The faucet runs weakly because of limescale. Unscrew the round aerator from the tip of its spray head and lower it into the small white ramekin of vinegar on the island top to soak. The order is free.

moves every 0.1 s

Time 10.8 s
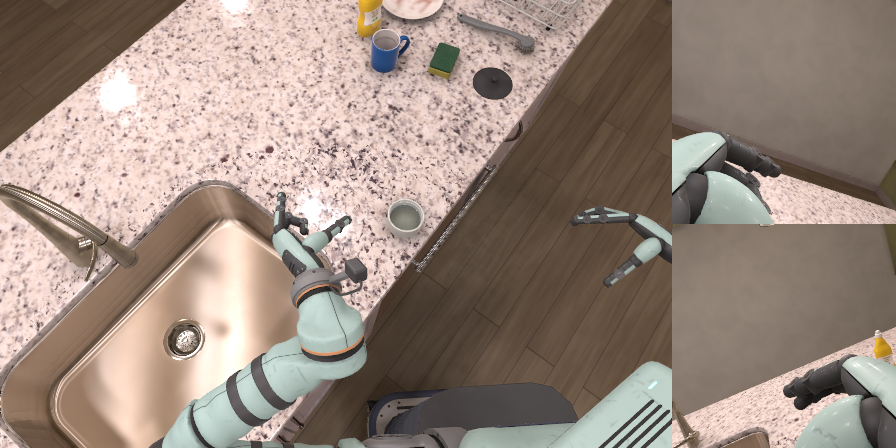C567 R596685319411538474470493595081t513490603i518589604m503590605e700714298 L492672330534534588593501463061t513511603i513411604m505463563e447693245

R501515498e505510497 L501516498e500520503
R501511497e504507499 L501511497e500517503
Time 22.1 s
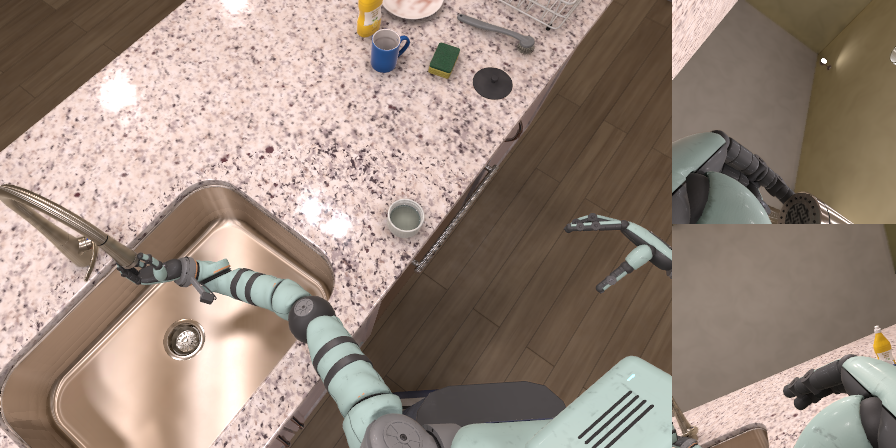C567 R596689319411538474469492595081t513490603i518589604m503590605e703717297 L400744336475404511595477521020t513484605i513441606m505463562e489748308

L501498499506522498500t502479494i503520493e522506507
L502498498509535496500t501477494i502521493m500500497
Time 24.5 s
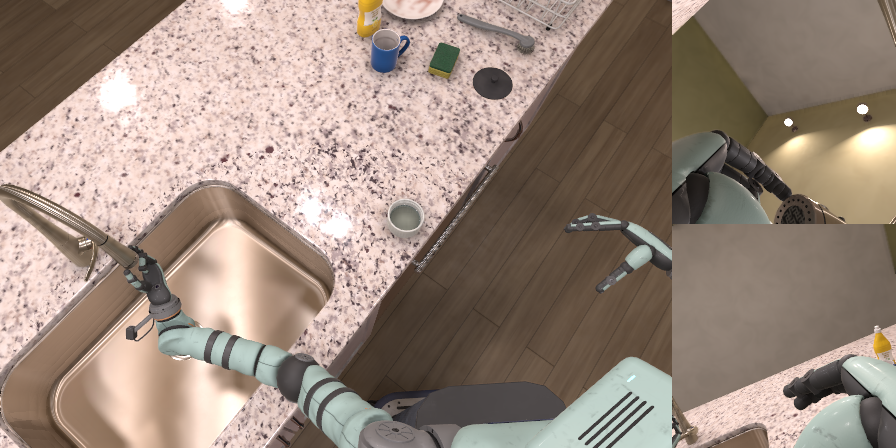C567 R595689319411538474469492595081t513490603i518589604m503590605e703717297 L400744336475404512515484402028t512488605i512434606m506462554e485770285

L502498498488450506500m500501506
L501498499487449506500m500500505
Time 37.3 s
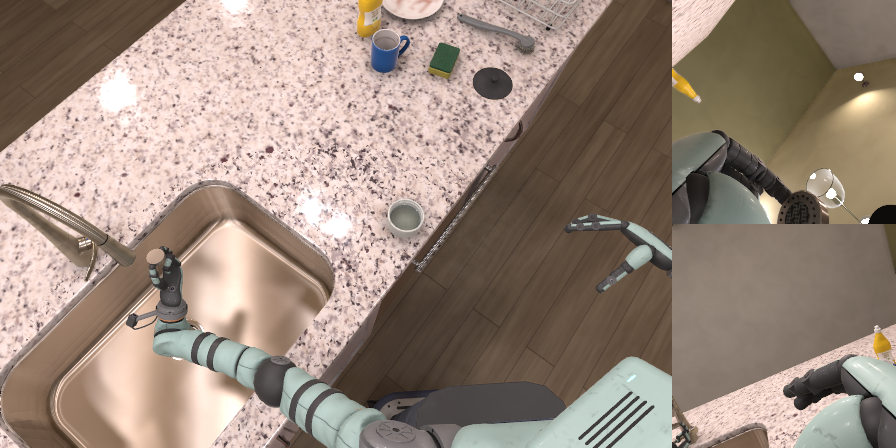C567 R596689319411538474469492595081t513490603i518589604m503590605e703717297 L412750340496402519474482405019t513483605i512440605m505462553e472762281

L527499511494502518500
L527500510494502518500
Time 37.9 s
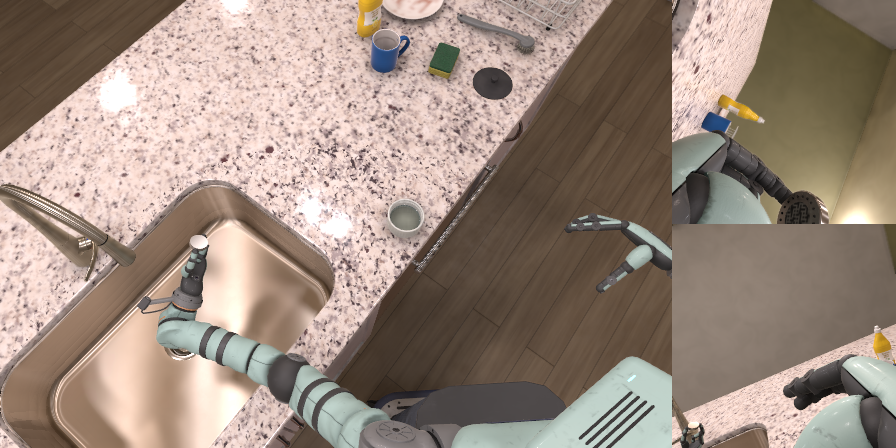C567 R596689319411538474469492595081t513490603i518589604m503590605e703717297 L432753349536412531482461410019t512483604i512440605m505462553e478766283

L528504511495502518500
L527503511495502518500
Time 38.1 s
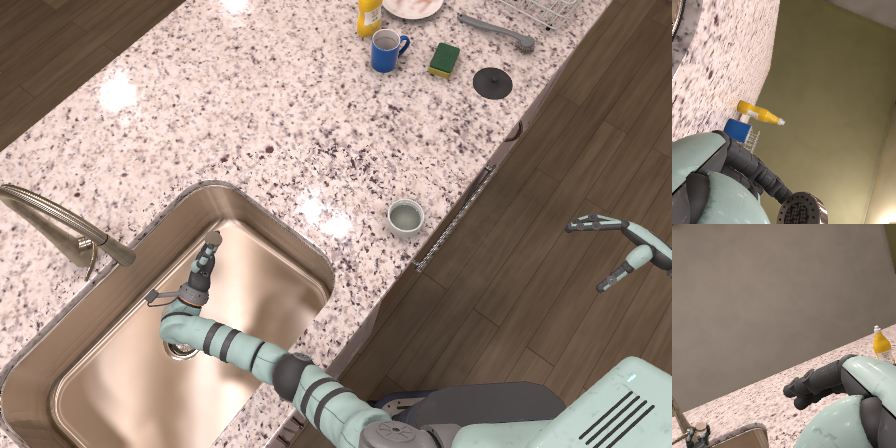C567 R596689319411538474469492595081t513490603i518589604m503590605e703717297 L438754351548419534487455412019t511483604i512440605m505462553e480768284

L526503511495503518500
L526503511495503518500
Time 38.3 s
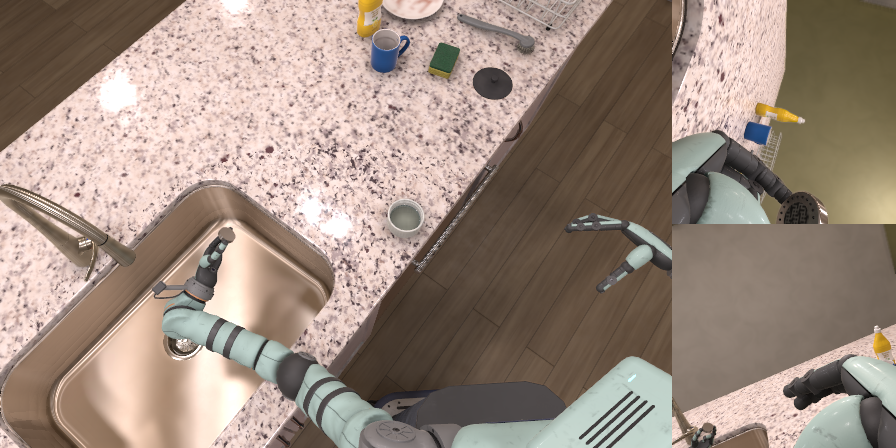C567 R596689319411538474469492595081t513490603i518589604m503590605e703717297 L444756354559428536491450414019t511483604i512440605m505462553e482769284

L525503512495503517500
L525503512495503517500e510501508
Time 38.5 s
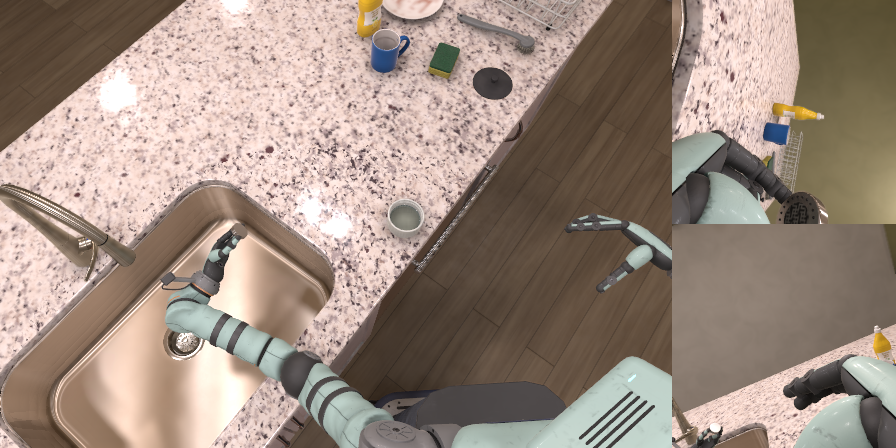C567 R596689319411538474469492595081t513490603i518589604m503590605e703717297 L450757357569438537496446416019t511483604i512440605m505462553e484770285

L525503511495503517500
L524502511495503518500
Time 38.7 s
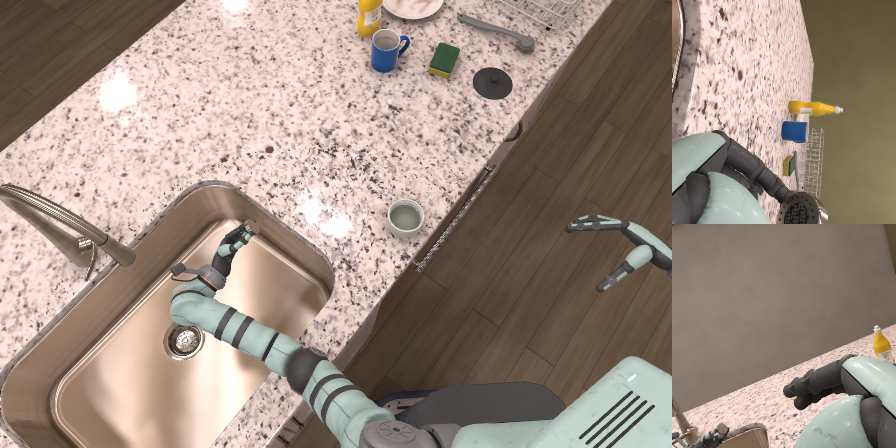C567 R596689319411538474469492595081t513490603i518589604m503590605e703717297 L456759360578449537502443418019t511483604i512440605m505462553e487770287

L525502512495503518500
L524502511496502517500
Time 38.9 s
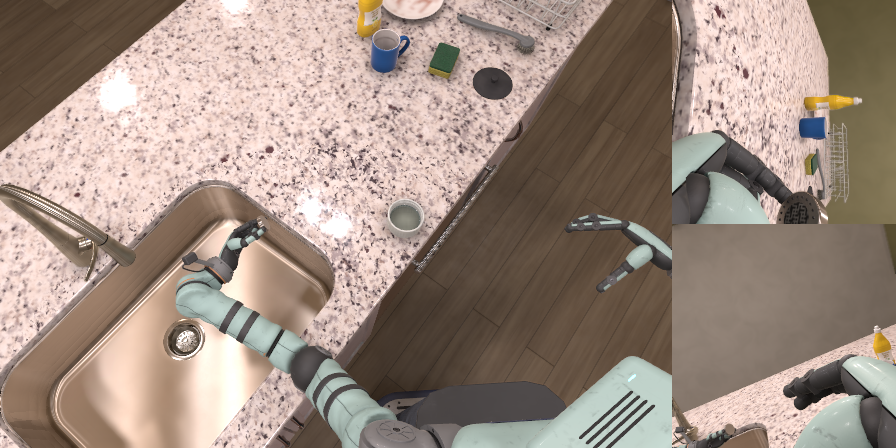C567 R596689319411538474469492595081t513490603i518589604m503590605e703717297 L462760363584462537508440420019t511483604i512440605m505462553e489771288

L524502511496503517500
L525502511495503518500e512499509
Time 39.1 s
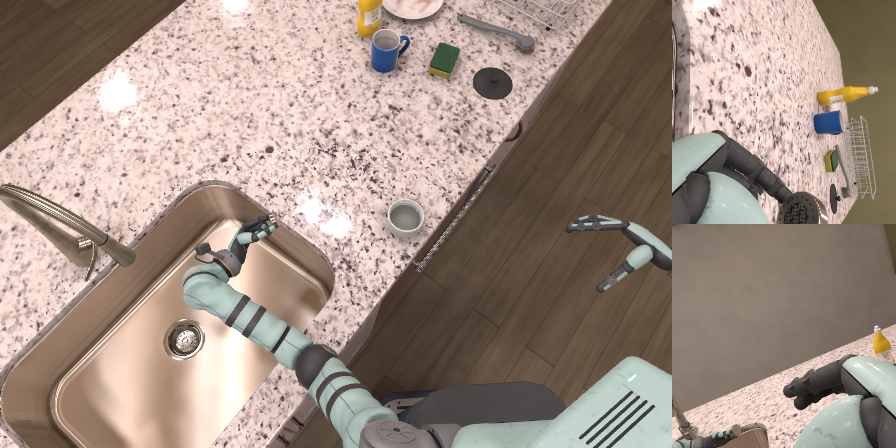C567 R596689319411538474469492595081t513490603i518589604m503590605e703717297 L467761366590475537515439422019t511483604i512440605m505462553e491771289

L525502511495503518500e514499510
L525502511495503517500t503480495
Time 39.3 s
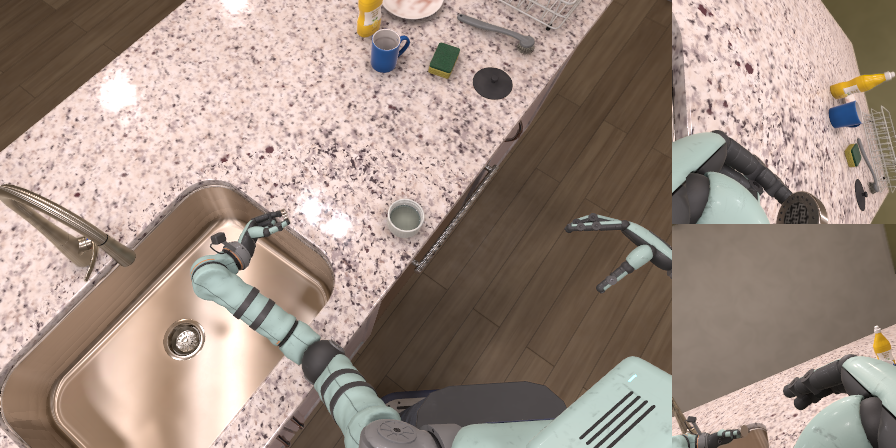C567 R596689319411538474469492595081t513490603i518589604m503590605e703717297 L473763368593489535521439424019t511483604i512440605m505462553e494771291

L525502511495503517500
L525501511496503518500
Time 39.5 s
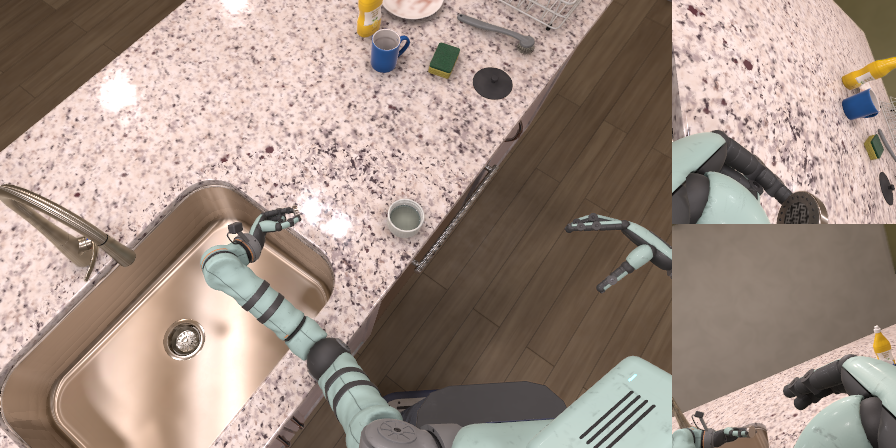C567 R596689319411538474469492595081t513490603i518589604m503590605e703717297 L478764371594503533528439426019t512483604i512440605m505462553e497771292

L525502510496503517500
L525502509495503517500
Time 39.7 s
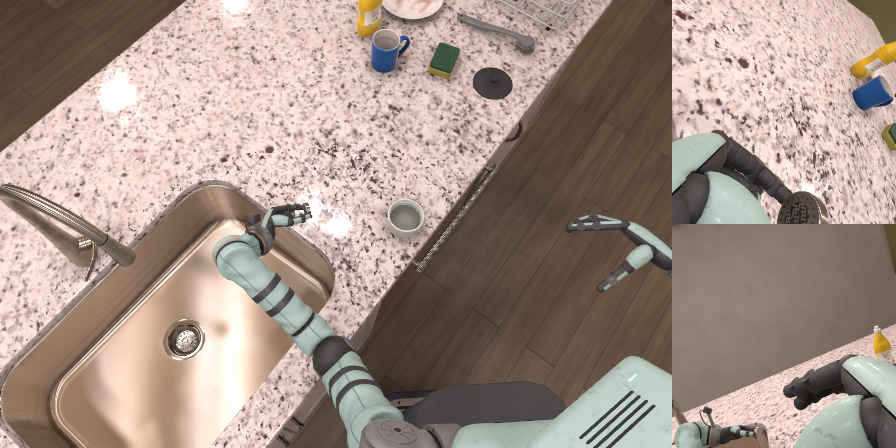C567 R596689319411538474469492595081t513490603i518589604m503590605e703717297 L484765373594517531534441427019t512483604i512440605m505462553e500771293

L526502509495502517500
L526502509496502517500e506502501
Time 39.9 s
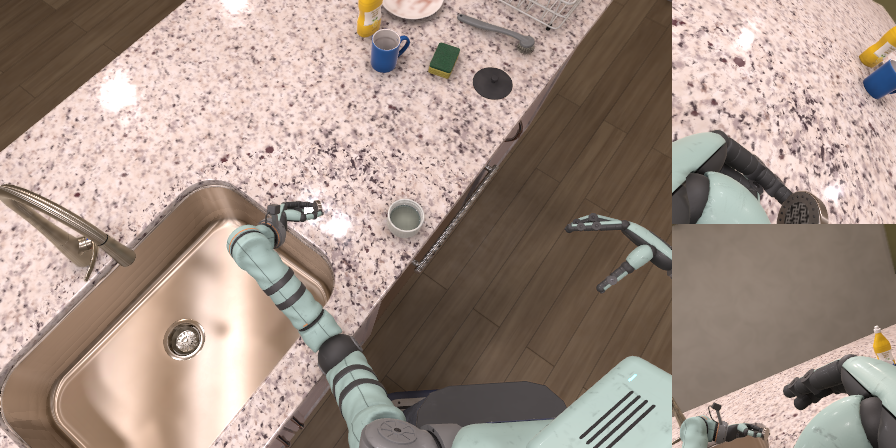C567 R596689319411538474469492595081t513490603i518589604m503590605e703717297 L490766376591530529541443429019t512483604i512440605m505462553e502772294

L527503508496503518500e501502498
L526503507495503518500e503501500
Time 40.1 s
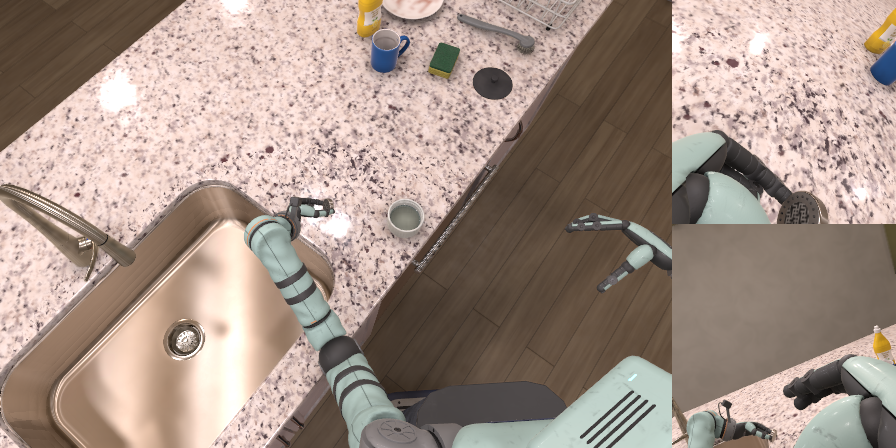C567 R596689319411538474469492595081t513490603i518589604m503590605e703717297 L496768377586544525547447429019t512483604i512440605m505462553e503772293

L527502507495502517500e501500501
L528503506496502517500e500500501
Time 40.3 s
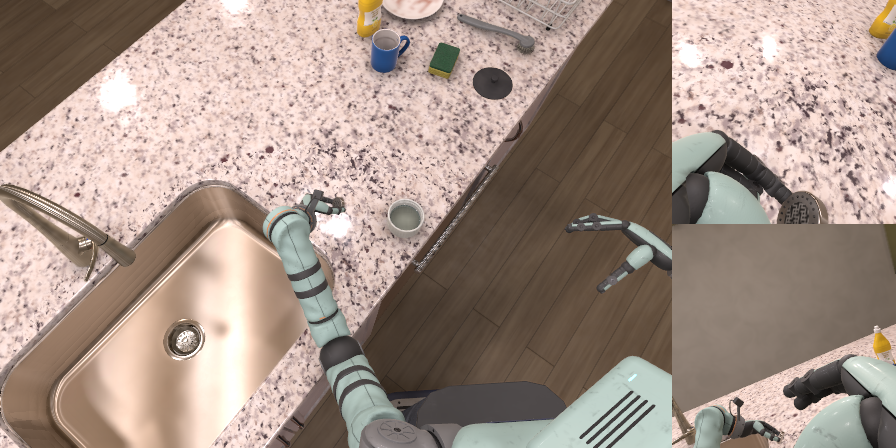C567 R596689319411538474469492595081t513490603i518589604m503590605e703717297 L502769379580556522553451431019t512483604i512440605m505462553e503772294

L528504505496503517500
L527504505496503517500
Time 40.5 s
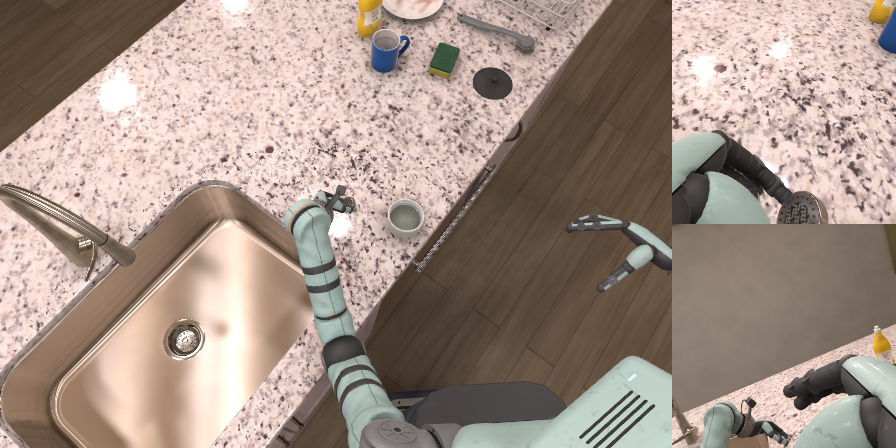C567 R596689319411538474469492595081t513490603i518589604m503590605e703717297 L508771380572567518558457431019t512483604i512440605m505462553e504772294

L528503505496502517500e503495506
L529504504496502517500e500495506
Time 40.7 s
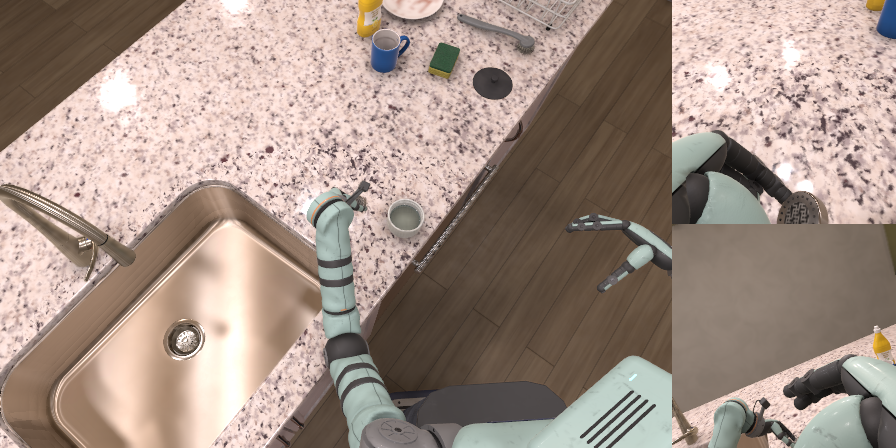C567 R596689319411538474469492595081t513490603i518589604m503590605e703717297 L514772381562577515562463431019t512483604i512440605m505462553e505771296

L528505503496502517500
L528505502496502517500
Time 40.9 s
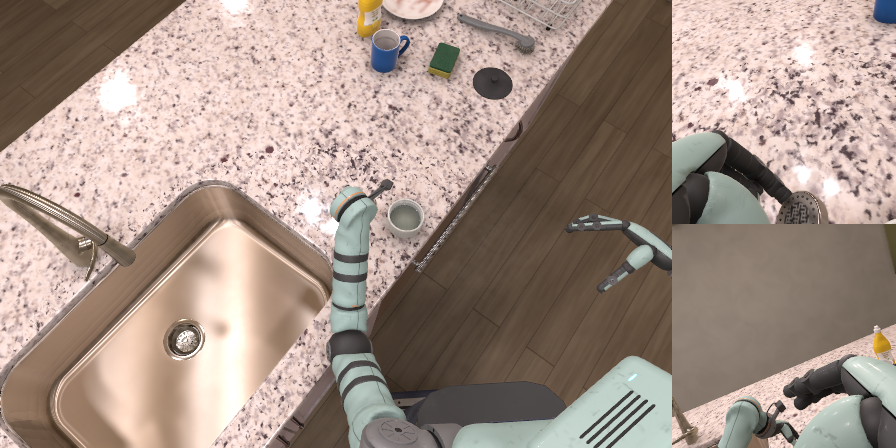C567 R596689319411538474469492595081t513490603i518589604m503590605e703717297 L520774382552585512566469431019t512483604i512440605m505462553e507771297

L529505502496502518500e507492510
L529506502496502518500e503489510
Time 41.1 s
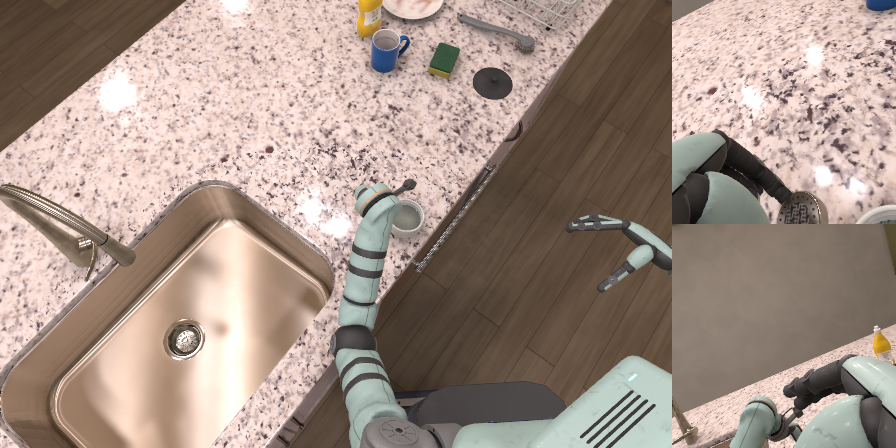C567 R596689319411538474469492595081t513490603i518589604m503590605e703717297 L526776383539592508569477431019t512483604i512440605m505462553e509769299

L528506501496502517500e504488512
L528506500497502517500e508488512
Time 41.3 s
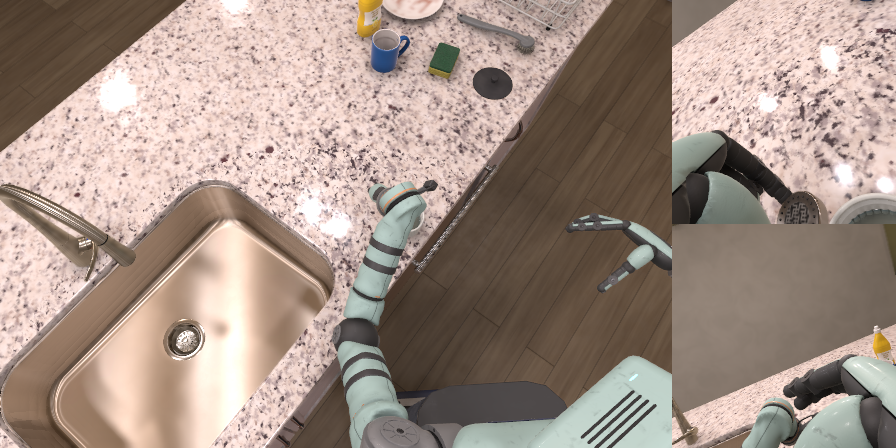C567 R596689319411538474469492595081t513490603i518589604m503590605e703717297 L532778383526596505570485431019t512483604i512440605m505462553e510766302

L526507499497502516500e511489512
L523506499497502514500e511489511
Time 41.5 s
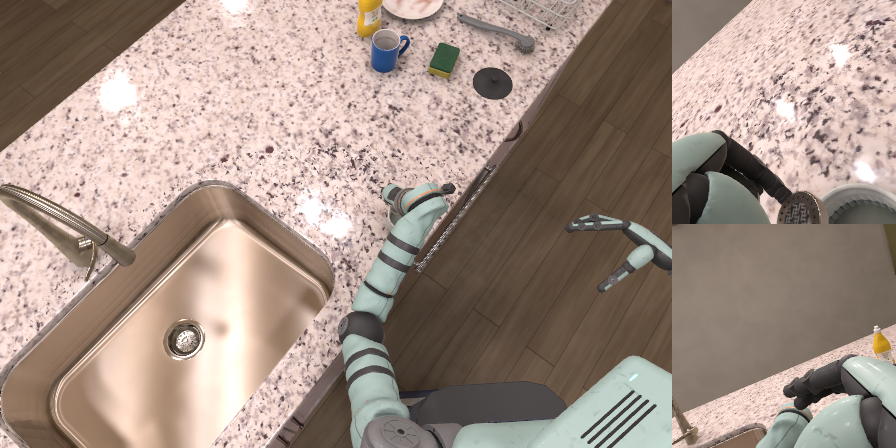C567 R596689319411538474469492595081t513490603i518589604m503590605e703717297 L538780383514599503571492430019t512483604i512440605m505462553e513764304

L518505499498502512500e512491509
L514502499499501509500e513494506
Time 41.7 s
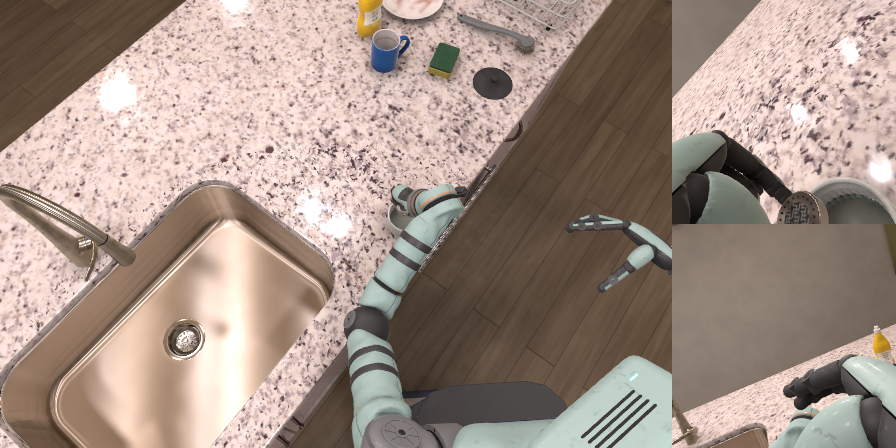C567 R596689319411538474469492595081t513490603i518589604m503590605e703717297 L541781383505600501571497429019t512483604i512440605m505462553e515762306

L510501498499501506500e510496504
L506501498499500504500
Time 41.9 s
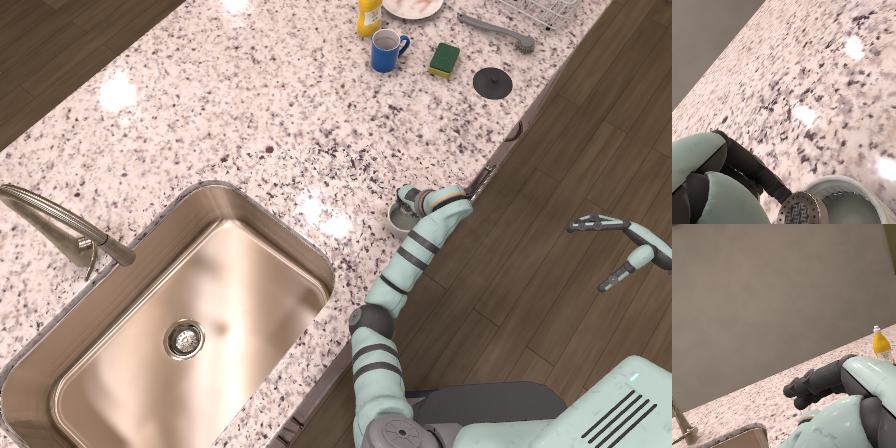C567 R596689319411538474469492595081t513490603i518589604m503590605e703717297 L543782383501600500570500429019t512483604i512440605m505462553e518761307

hold
hold
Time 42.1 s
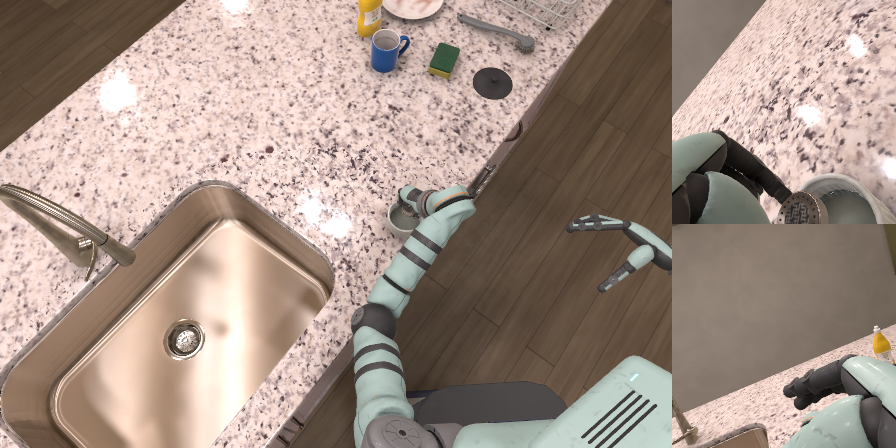C567 R596689319411538474469492595081t513490603i518589604m503590605e703717297 L544782383500600500571500429019t512483604i512440605m505462553e519761307

L499498499
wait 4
L498499498
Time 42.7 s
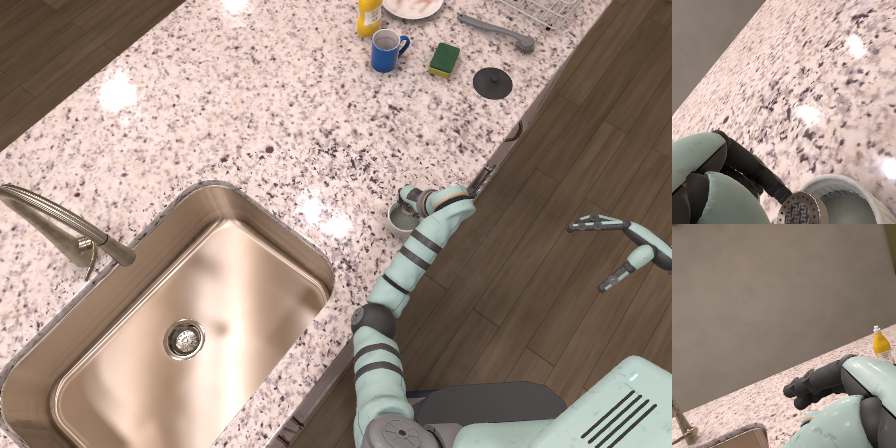C567 R596689319411538474469492595081t513490603i518589604m503590605e703717297 L544782383500600500571500429019t512483604i512440605m505462553e519761307

hold
hold
hold
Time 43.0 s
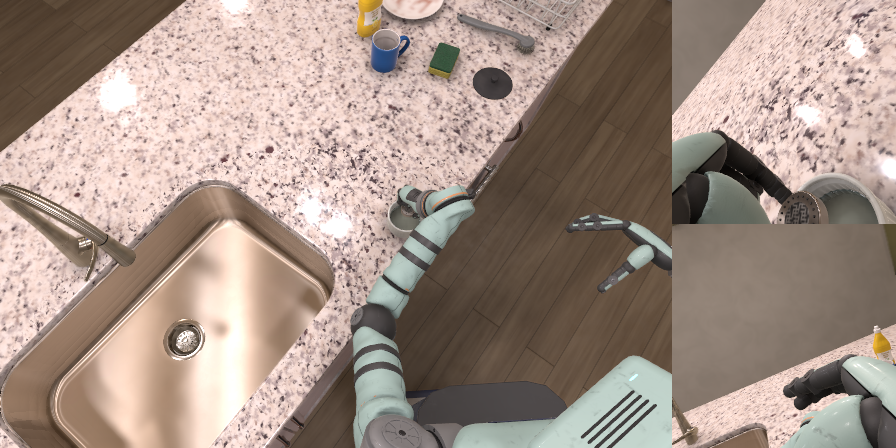C567 R596689319411538474469492595081t513490603i518589604m503590605e703717297 L543782383500600500571500429019t512483604i512440605m505462553e519761307

L498501499
L498504499
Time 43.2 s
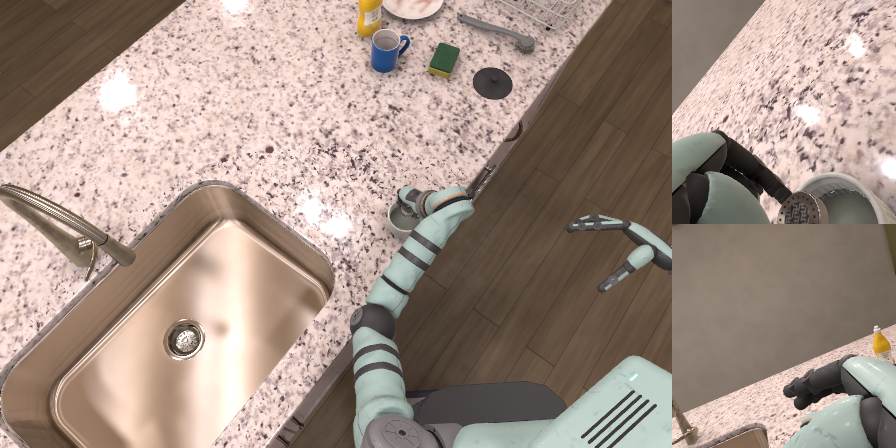C567 R596689319411538474469492595081t513490603i518589604m503590605e703717297 L543783383500600500571500429019t512483604i512440605m505462553e518761307

L498507499
L498510500
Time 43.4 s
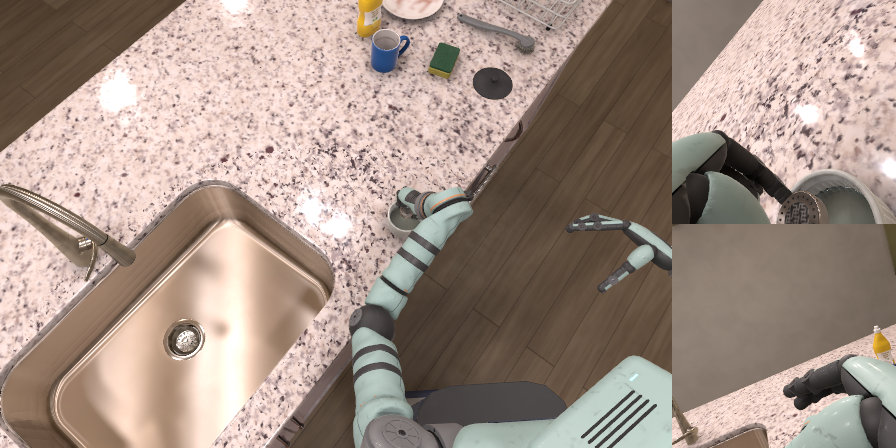C567 R596689319411538474469492595081t513490603i518589604m503590605e703717297 L543785383500600500571500429019t512483604i512440605m505462553e518762307

L498512500
L498512499
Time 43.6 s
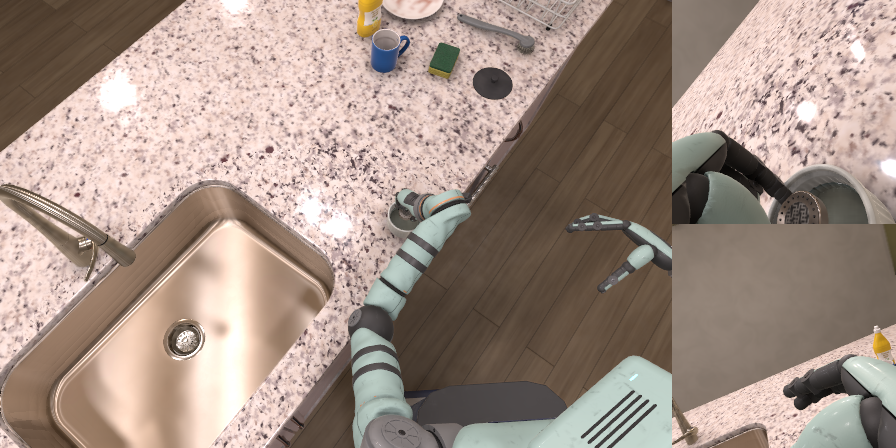C567 R596689319411538474469492595081t513490603i518589604m503590605e703717297 L543788383500600500571500429019t512483604i512440605m505462553e517762307

L499511499
L499510499
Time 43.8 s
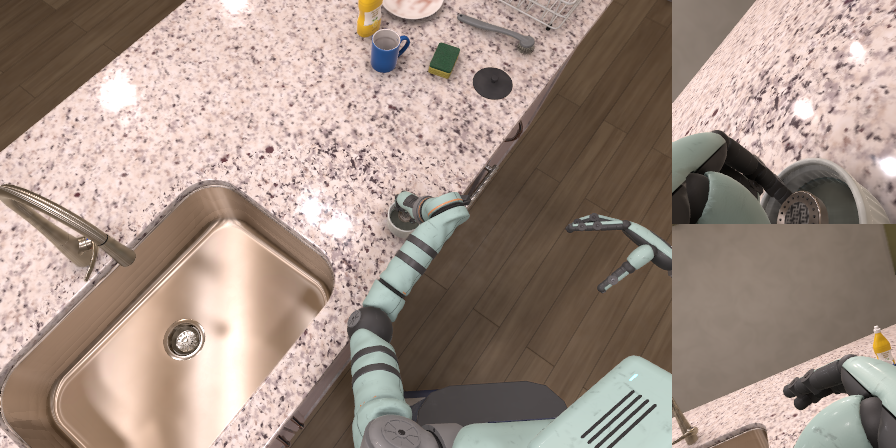C567 R596689319411538474469492595081t513490603i518589604m503590605e703717297 L543791383500600500571500429019t512483604i512440605m505462553e517763306

L499508499
L499506499500501500500
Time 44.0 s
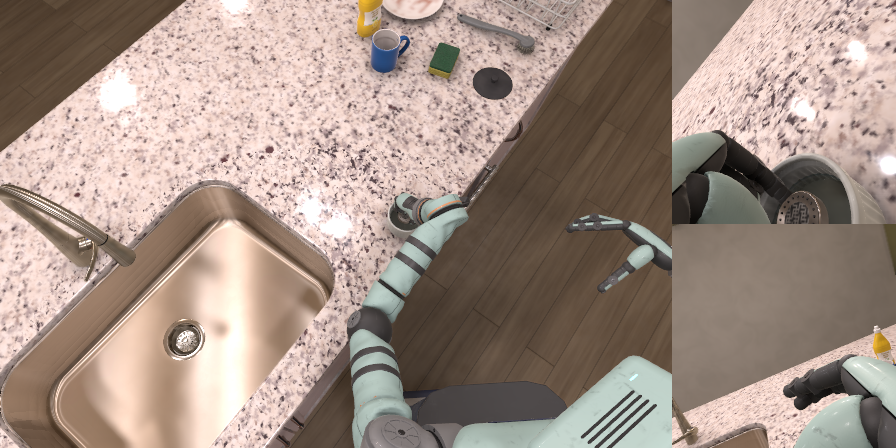C567 R596689319411538474469492595081t513490603i518589604m503590605e703717297 L543793383500600500571500429019t512483604i512440605m505462553e517763306

L499505498
L499504498500500500500
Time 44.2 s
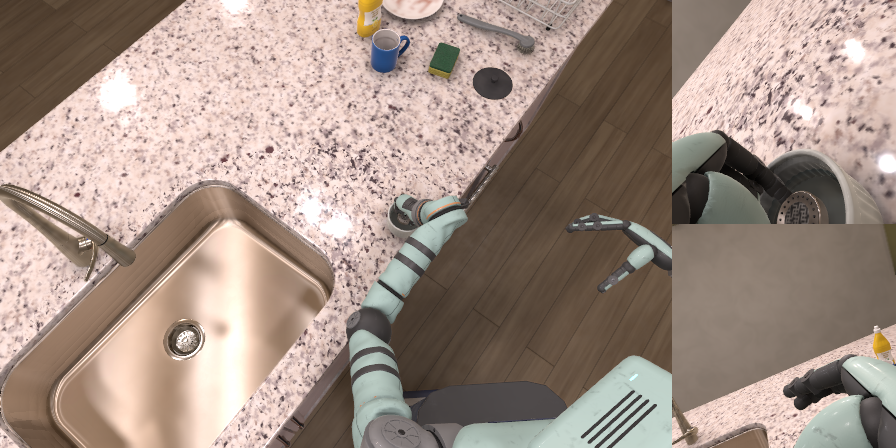C567 R596689319411538474469492595081t513490603i518589604m503590605e703717297 L543795383500600500570500429019t512483604i512440605m505462553e516763305

L499503499
L499502499t502478494i504522493
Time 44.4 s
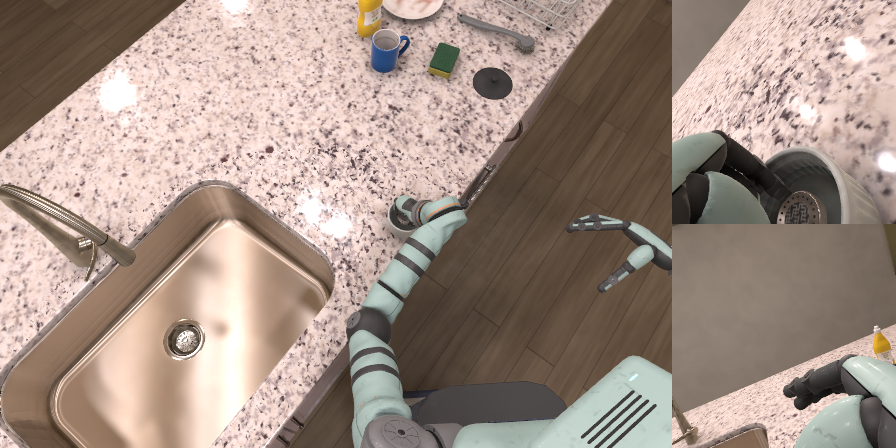C567 R596689319411538474469492595081t513490603i518589604m503590605e703717297 L543796383500600500570500429019t512483604i512440605m505462553e517763305

hold
hold
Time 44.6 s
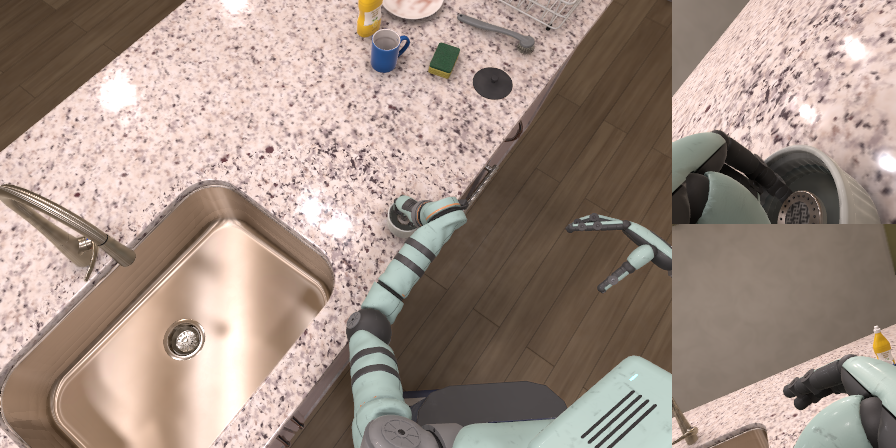C567 R596689319411538474469492595081t513490603i518589604m503590605e703717297 L543796383500600500570500429019t512483604i513440605m505462553e516764305

L500499499t502484497i502516496m500500502
Lt501494499i500505499m500501506
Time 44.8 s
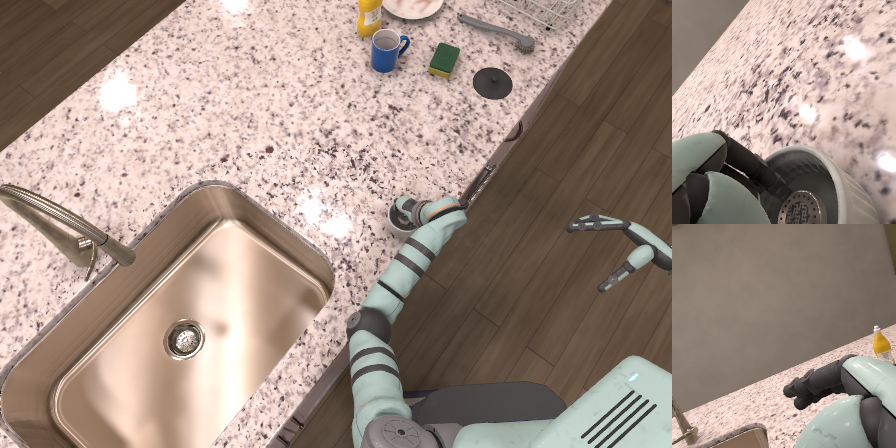C567 R596689319411538474469492595081t513490603i518589604m503590605e703717297 L543796383500600500570500429019t512483604i513440605m505462554e517763305

Lt500501500i499497500
Lt500502500i499496500m500500505
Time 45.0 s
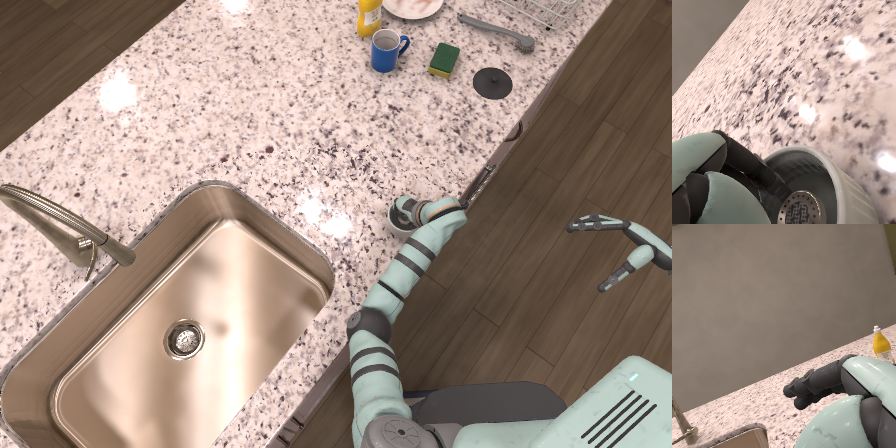C567 R596689319411538474469492595081t513490603i518589604m503590605e703717297 L543796383500600500570500429021t512484604i513438606m505463558e517763305

Li500497500m500500505
Li500498500m500501503
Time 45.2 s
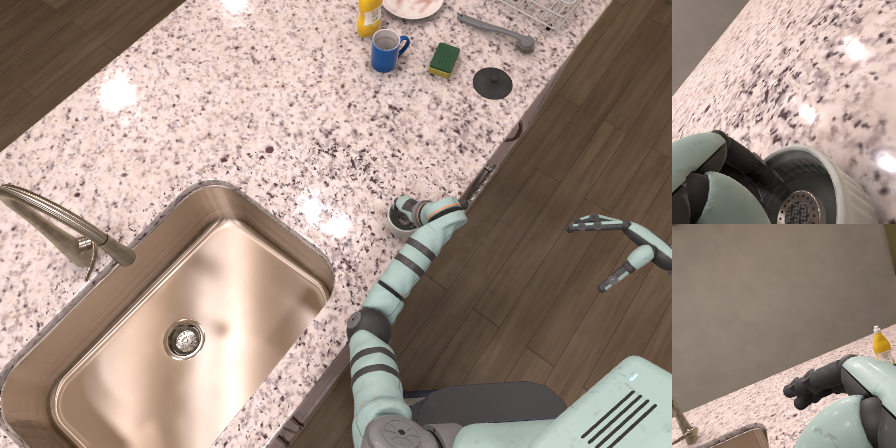C567 R596689319411538474469492595081t513490603i518589604m503590605e703717297 L543796383500600500570500429023t512485604i512437605m505463561e517763305

Li500499500m500500502
Lm500500501
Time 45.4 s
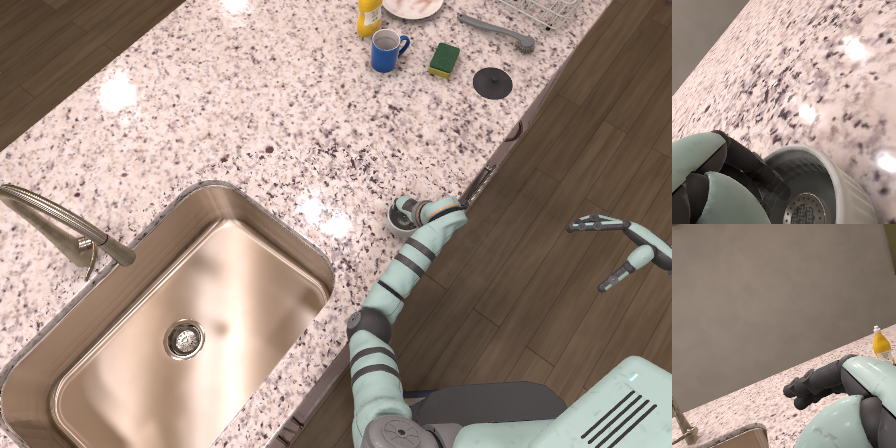C567 R596689319411538474469492595081t513490603i518589604m503590605e703717297 L543796383500600500570500429023t512485604i513436606m505464562e517763305

Li500501500
hold
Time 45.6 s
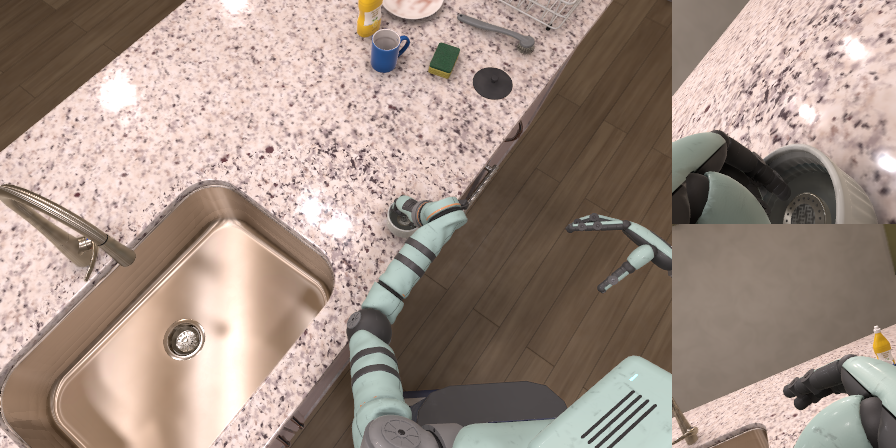C567 R596689319411538474469492595081t513490603i518589604m503590605e703717297 L543796383500600500570500429023t512485604i513436606m505464562e517763305

hold
L499497499
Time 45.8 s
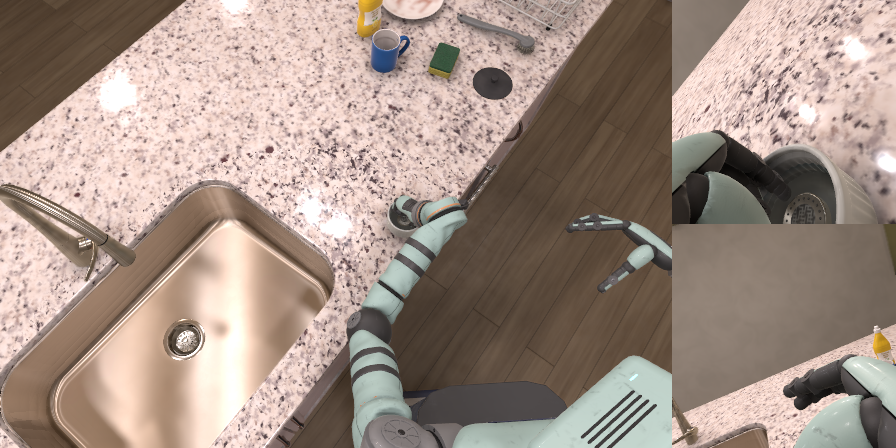C567 R596689319411538474469492595081t513490603i518589604m503590605e703717297 L543796383500600500570500429023t512485604i513437606m505464562e517763305

L499494498
L499491498
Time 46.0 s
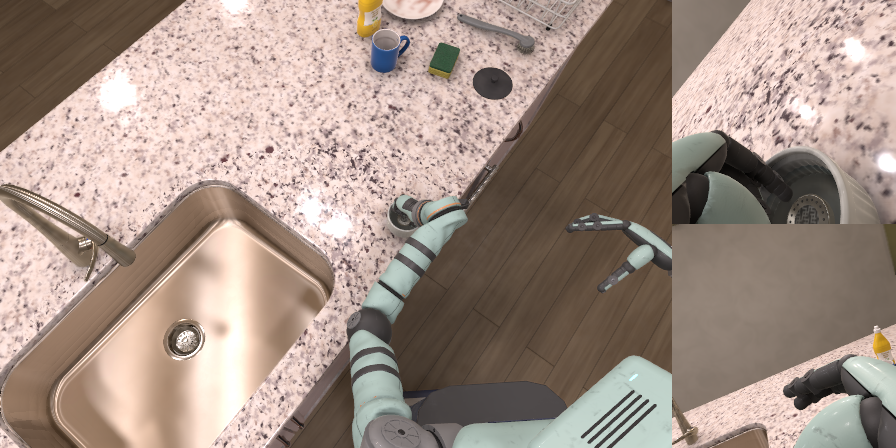C567 R596689319411538474469492595081t513490603i518589604m503590605e703717297 L543795383500600500570500429023t512485604i513437606m505464562e517763305

L499489499e498496503
L499486499
